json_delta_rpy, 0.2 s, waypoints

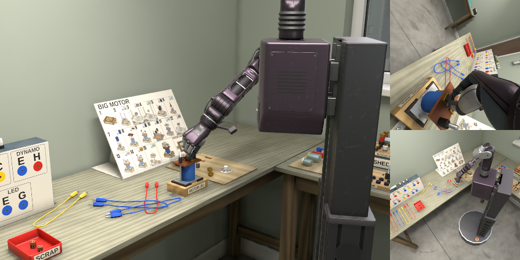R 352 -266 125, 34 -28 -90, 52 85 -6, 1, tips 13 29 104, 13 48 105, 6 38 53, -9 36 47, -18 35 43. Base. Camera 84 1118 599, 17 -95 -26, -98 -18 0

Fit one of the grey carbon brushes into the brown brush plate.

{"arm": {"position": {"x": -1.6, "y": -1.5, "z": -2.5}, "rotation": {"roll": 3.2, "pitch": -1.6, "yaw": 0.0}, "grip": 0.00, "thumb": {"thumb_x": 3.3, "thumb_y": 20.9, "thumb_z": -8.3}, "index": {"index_x": 4.2, "index_y": -19.3, "index_z": -8.9}, "middle": {"middle_x": 0.0, "middle_y": 0.1, "middle_z": 0.0}, "ring": {"ring_x": -0.3, "ring_y": -0.6, "ring_z": -0.3}, "little": {"little_x": 0.3, "little_y": 0.0, "little_z": -0.1}}, "base": {"forward": 0.1, "left": 0.1, "turn_left": 0.0}}
